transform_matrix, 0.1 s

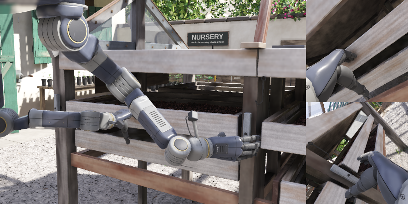R 487 -559 889, 100 0 0, 0 -100 -1, 96, tips 15 -11 123, 21 105 125, 4 105 125, -12 105 122, -28 104 103. L 521 -114 850, 69 -5 -72, -72 5 -69, 96, tips 15 12 123, 21 -106 124, 4 -104 126, -12 -105 122, -28 -104 102. Camera -521 -880 1149, 83 54 -14, 54 -84 0
right matrix: -0.001 0.000 1.000 0.487 -0.005 -1.000 0.000 -0.559 1.000 -0.005 0.001 0.889; gripper: 0.096; thumb: 0.015 -0.011 0.123; index: 0.021 0.105 0.125; middle: 0.004 0.105 0.125; ring: -0.012 0.105 0.122; little: -0.028 0.104 0.103
left matrix: -0.067 -0.722 0.689 0.521 -0.998 0.047 -0.047 -0.114 0.001 -0.690 -0.724 0.850; gripper: 0.096; thumb: 0.015 0.012 0.123; index: 0.021 -0.106 0.124; middle: 0.004 -0.104 0.126; ring: -0.012 -0.105 0.122; little: -0.028 -0.104 0.102

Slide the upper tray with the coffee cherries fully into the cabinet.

right matrix: 0.001 0.001 1.000 0.503 -0.005 -1.000 0.001 -0.560 1.000 -0.005 -0.001 0.888; gripper: 0.078; thumb: 0.015 0.001 0.124; index: 0.021 0.092 0.126; middle: 0.004 0.093 0.125; ring: -0.013 0.093 0.122; little: -0.028 0.095 0.107
left matrix: -0.073 -0.734 0.675 0.512 -0.997 0.052 -0.050 -0.114 0.002 -0.677 -0.736 0.848; index: 0.022 -0.109 0.123; middle: 0.005 -0.119 0.123; ring: -0.013 -0.118 0.117
